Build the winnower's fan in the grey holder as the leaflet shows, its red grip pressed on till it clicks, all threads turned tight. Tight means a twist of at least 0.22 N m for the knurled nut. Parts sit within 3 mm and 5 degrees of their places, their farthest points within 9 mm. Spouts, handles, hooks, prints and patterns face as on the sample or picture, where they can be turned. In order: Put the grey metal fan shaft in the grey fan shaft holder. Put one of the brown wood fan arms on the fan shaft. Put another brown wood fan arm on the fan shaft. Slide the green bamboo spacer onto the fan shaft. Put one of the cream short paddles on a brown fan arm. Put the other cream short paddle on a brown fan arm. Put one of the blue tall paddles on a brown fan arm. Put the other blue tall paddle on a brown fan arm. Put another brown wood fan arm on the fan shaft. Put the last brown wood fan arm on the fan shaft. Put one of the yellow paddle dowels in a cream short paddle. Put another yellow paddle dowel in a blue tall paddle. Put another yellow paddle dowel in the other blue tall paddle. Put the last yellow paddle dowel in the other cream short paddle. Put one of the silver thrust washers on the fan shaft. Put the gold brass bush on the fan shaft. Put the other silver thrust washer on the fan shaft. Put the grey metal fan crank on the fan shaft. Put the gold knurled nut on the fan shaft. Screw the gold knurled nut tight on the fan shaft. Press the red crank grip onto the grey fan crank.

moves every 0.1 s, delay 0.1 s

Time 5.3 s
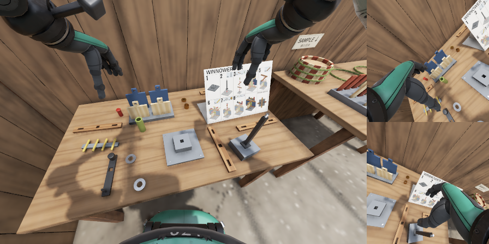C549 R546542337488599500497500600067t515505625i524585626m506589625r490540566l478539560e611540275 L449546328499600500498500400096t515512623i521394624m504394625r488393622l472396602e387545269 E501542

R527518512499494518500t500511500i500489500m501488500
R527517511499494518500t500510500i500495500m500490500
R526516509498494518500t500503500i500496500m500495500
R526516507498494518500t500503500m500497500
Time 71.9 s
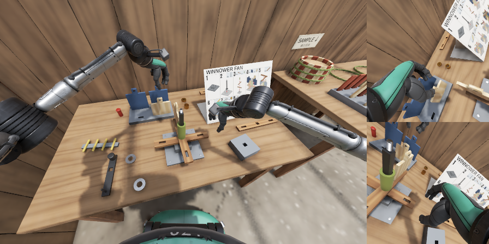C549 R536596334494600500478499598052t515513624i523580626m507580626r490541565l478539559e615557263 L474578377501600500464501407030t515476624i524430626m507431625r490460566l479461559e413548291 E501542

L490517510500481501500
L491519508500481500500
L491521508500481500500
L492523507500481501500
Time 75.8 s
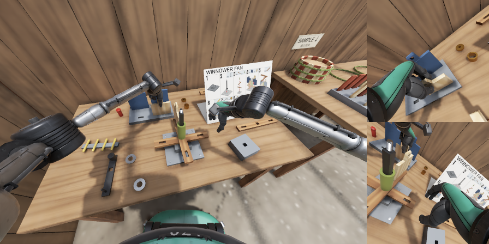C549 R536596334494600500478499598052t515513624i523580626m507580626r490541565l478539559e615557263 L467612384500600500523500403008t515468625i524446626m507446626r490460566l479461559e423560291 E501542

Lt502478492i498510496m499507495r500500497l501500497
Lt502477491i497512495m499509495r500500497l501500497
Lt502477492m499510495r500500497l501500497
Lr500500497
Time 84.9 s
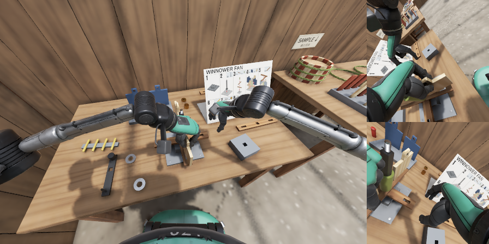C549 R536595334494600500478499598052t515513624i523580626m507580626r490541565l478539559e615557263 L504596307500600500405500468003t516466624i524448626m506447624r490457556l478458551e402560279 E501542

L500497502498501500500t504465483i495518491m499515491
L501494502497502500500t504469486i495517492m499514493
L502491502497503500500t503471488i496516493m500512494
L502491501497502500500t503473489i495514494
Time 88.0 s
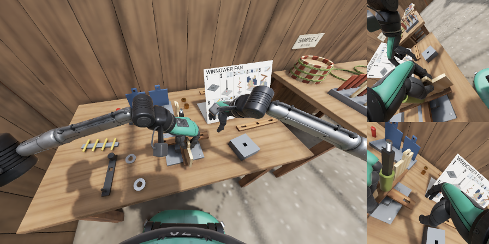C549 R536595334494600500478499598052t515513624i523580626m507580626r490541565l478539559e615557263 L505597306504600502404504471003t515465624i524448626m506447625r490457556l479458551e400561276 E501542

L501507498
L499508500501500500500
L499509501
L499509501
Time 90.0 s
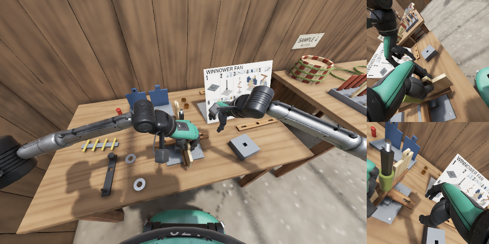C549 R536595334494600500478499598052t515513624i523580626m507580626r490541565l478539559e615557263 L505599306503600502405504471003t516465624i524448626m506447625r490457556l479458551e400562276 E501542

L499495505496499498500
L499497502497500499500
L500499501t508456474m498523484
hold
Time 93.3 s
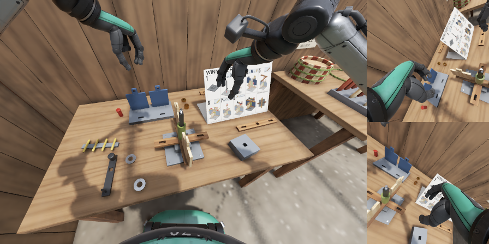C549 R536553334494600500479499598052t515513624i523580626m507580626r490541565l478539559e611545275 L459542351503600500457502410031t516476624i524431625m506431625r490460566l479461560e394535279 E501542

L475523543500483501500
L476529541501483501500
L478533539501484501500
L479536537501484501500
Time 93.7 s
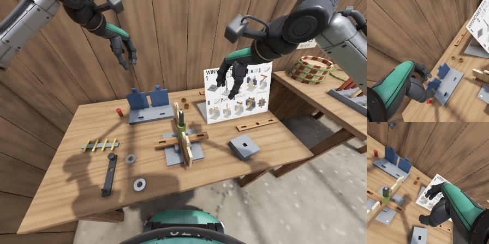C549 R536553334494600500479499598052t515513624i523580626m507580626r490541565l478539559e611545275 L447551369502600500481501402031t516476624i524431625m506431625r490460566l479461560e397537282 E501542

L481538535501485502500e512507509
L482542532500485502500e513508509
L484544529500486501500e514510509
L486547526501487501500e515513509
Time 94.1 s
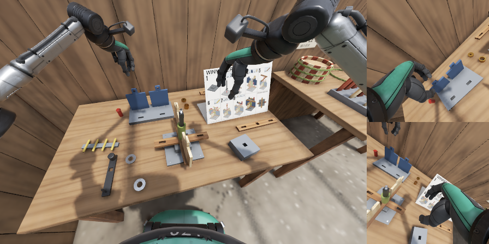C549 R536553334494600500479499598052t515513624i523580626m507580626r490541565l478539559e611545275 L438566383501600500502500400031t516476624i524431625m506431625r490460566l479461560e402540286 E501542

L487547523501488501500e516513508
L489544518501489501500
L492537513501492501500
L496526508500495501500
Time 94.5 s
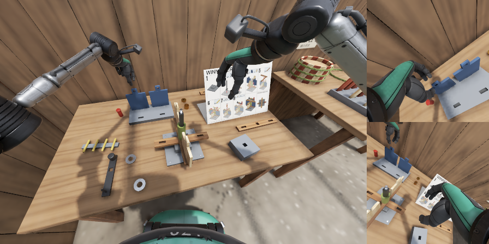C549 R536553334494600500478499598052t515513624i523580626m507580626r490541565l478539559e611545274 L432584393500600500520500402031t516476624i524431625m506431625r490460566l479461560e409545289 E501542

L498515505500498500500
L499507502501499500500
L499503500
L500500500
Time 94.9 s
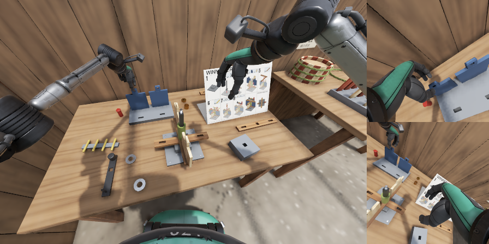C549 R536553334494600500479499598052t515513624i523580626m507580626r490541565l478539559e611545274 L431592395500600500524500403031t516476624i524431625m506431625r490460566l479461560e412547290 E501542

hold
hold
hold
L500503500
L500508500
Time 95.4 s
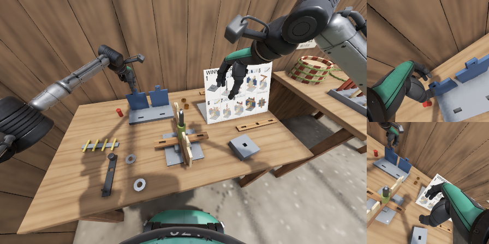C549 R536553334494600500479499598052t515513624i523580626m507580626r490541565l478539559e611545274 L431592395499600501524501403031t516476624i524431625m506431625r490460566l479461560e411547290 E501542

L500516500499501500500
L501521501
L501524501
L500523500
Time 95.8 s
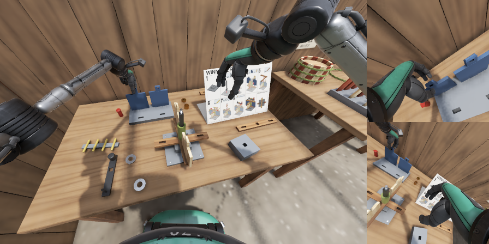C549 R536553334494600500479499598052t515513624i523580626m507580626r490541565l478539559e611545275 L431597396499600500523500403031t516476624i524431625m506431625r490460566l479461560e413549291 E501542

L500517500
L500512499
hold
L500502500
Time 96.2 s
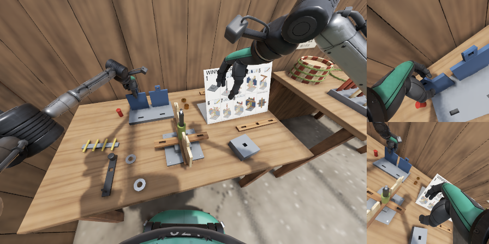C549 R536553334494600500479499598052t515513624i523580626m507580626r490541565l478539559e611545275 L431605396499600500523500403031t516476624i524431625m506431625r490460566l479461560e414552290 E501542

hold
hold
Lt499498500i500503500m501503500
Lt499496500i500505500m501505500
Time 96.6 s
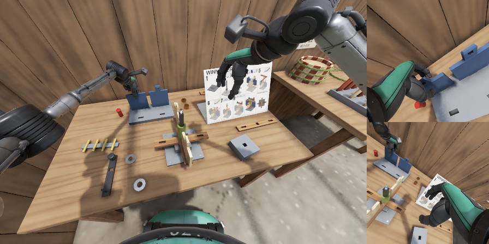C549 R536553334494600500478499598052t515513624i523580626m507580626r490541565l478539559e611545275 L431606396499600500523500403030t515476624i524431625m506431625r490460566l479461560e414552290 E501542

Lm500505500
Lt500496500i500505500m500505500
Lt500497500i500505500m500505500
Lt500497500i500505500m500505500
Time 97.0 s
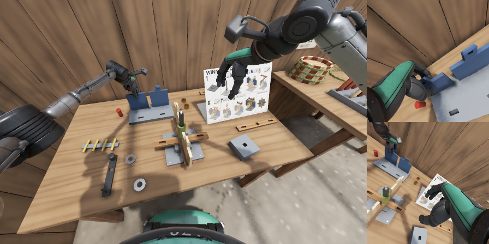C549 R536553334494600500479499598052t515513624i523580626m507580626r490541565l478539559e611545275 L431606396499600500523500403019t515471624i524437625m506437625r490460566l479461560e414552290 E501542

Lt500497500i500505500m500505500
Lt500496500i500505500m500505500
Lt500496500i499505500m500505500
Lt500496500i499506500m500506500
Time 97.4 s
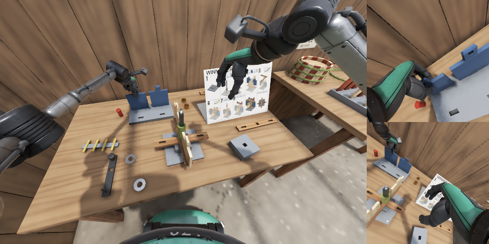C549 R536553334494600500479499598052t515513624i523580626m507580626r490541565l478539559e611545275 L431606396499600500523500403009t515467624i524443626m507443626r490460566l479461560e414552290 E501542

Lt500501500i500506500m500501500
Lt501495498i500502498m500503498
Lt502485495i499504497m499505496r500500498l500500498
Lt502477492i498507496m499509495r500500497
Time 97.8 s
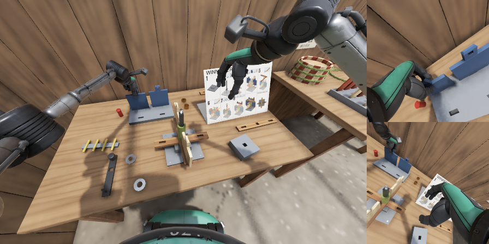C549 R536553334494600500479499598052t515513624i523580626m507580626r490541565l478539559e611545275 L431606396499600500523500403007t515468624i524446625m507446625r490460566l479461559e414552290 E501542

Li497509496r500500497l501500497
Lm499510495r500500497
Lr500500497l501500498
Li498510496r500500497l500500498
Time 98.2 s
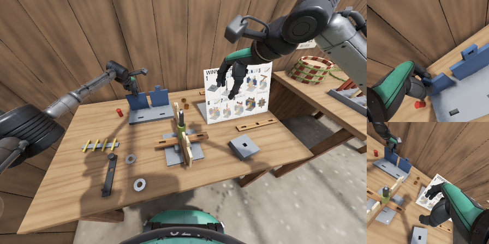C549 R536553334494600500479499598052t515513624i523580626m507580626r490541565l478539559e611545275 L431606396499600500523500403005t515465624i523445625m506446625r490460562l479460556e414552290 E501542

Lr500500497l500500498
L500498499
L500494499r500499497l500499498
L500488499
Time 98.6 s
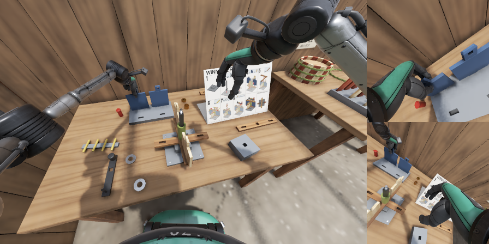C549 R536553334494600500479499598052t515513624i523580626m507580626r490541565l478539559e611545274 L431605396499600500523500403005t515465624i523445625m506446625r491460559l479460554e414552290 E501542

L500483498
L499480494r499499499l500499498
L497479483e477493489
L495478472
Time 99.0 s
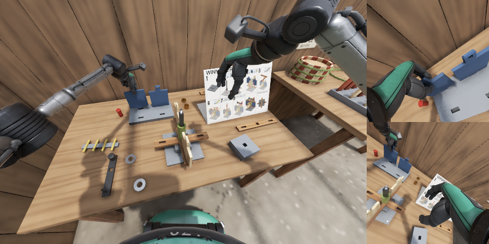C549 R536553334494600500478499598052t515513624i523580626m507580626r490541565l478539559e611545274 L431599394499600500523500403005t515465624i523445625m506446625r490459557l479459552e412551290 E501542

L494477460r500498499
L497474452
L500475447499501500500
L506477446
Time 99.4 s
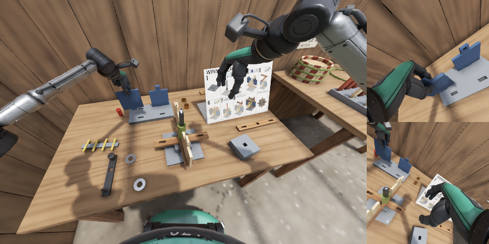C549 R536553334494600500478499598052t515513624i523580626m507580626r490541565l478539559e611545275 L430589377499600501523501403005t515465624i523445625m506446625r490457556l478459551e398548280 E501542

L513481446e475490473
L520484448e481490478
L528488451
L536493455
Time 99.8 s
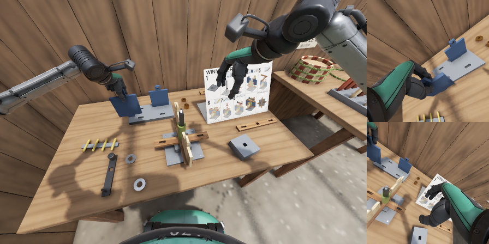C549 R536553334494600500478499598052t515513624i523580626m507580626r490541565l478539559e611545275 L436582356499600500523501403005t515465624i523445625m506446625r490457556l478459551e387545269 E501542

L543497460
L547501464
L550503467
L550505469t501480493e520509522
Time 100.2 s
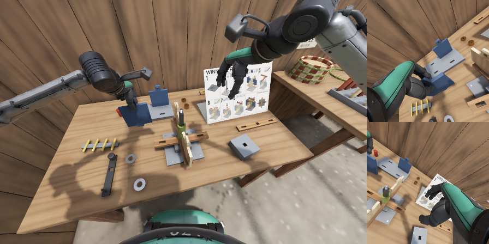C549 R536553334494600500479499598052t515513624i523580626m507580626r490541565l478539559e611545275 L453581340499600500523500403005t515465624i523445625m506446625r490457556l478459551e388546269 E501542

L547506471500501500500e523509523
L542506474e523510521
L533507478e520510517
L523506484
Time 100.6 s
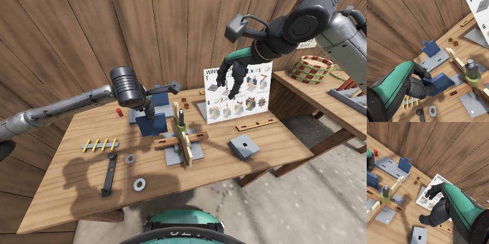C549 R536553334494600500479499598052t515513624i523580626m507580626r490541565l478539559e611545275 L472583329499600500522500402005t515465624i523445625m506446625r490457556l478459551e396550278 E501542

L512508491
L505508497
L501506500
hold
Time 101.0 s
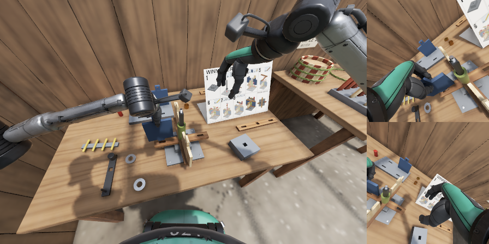C549 R536553334494600500478499598052t515513624i523580626m507580626r490541565l478539559e611545275 L476586325499600500522500402005t515465624i523445625m506446625r490457556l478459551e400553281 E501542

L500500500
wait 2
L500502500500501500500
L500505501499502500500
L500507501499503500500
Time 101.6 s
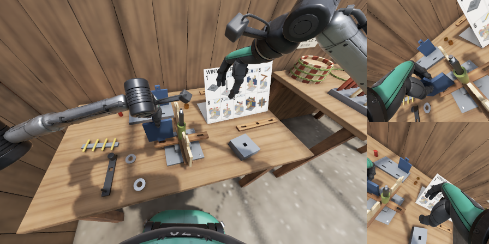C549 R536553334494600500478499598052t515513624i523580626m507580626r490541565l478539559e611545275 L476587325500600500521500402005t515465624i523445625m506446625r490457556l478459551e400553281 E501542

L501508500500503500500
L501508500
L500507500
L500504500
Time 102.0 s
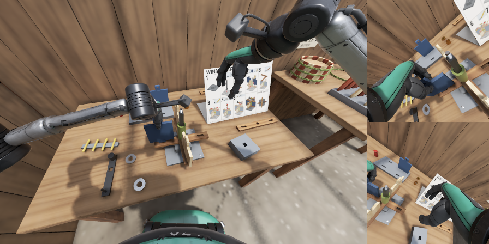C549 R536553334494600500478499598052t515513624i523580626m507580626r490541565l478539559e611545275 L477590326499600499518499402005t515465624i523445625m506446625r490457556l478459551e400554280 E501542

L500503500t500480493m500509496
hold
hold
hold
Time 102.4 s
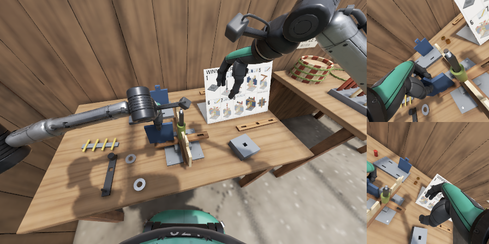C549 R536553334494600500479499598052t515513624i523580626m507580626r490541565l478539559e611545275 L476592326500600499518499402005t514465624i523445625m507445625r490457556l478459551e400555279 E501542

L499501499500500499500t502476490i498512495m498512494
L497502498500499498500t504463480i496519491m497519489r500500501l500500501
L495503498500499496500t506458475i495522489m498522487
L494504497501499495500t506457474i494522489m498523486
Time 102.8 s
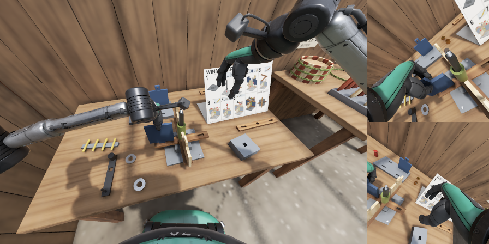C549 R536553334494600500479499598052t515513624i523580626m507580626r490541565l478539559e611545275 L476592325501600499518499402004t514465624i524446625m507445625r490457556l478459551e399555278 E501542

L494505497501499495500r500500499
L494505497501498496500i494523489m498523486l500500499
L496506498500499497500
L498508499500500498500
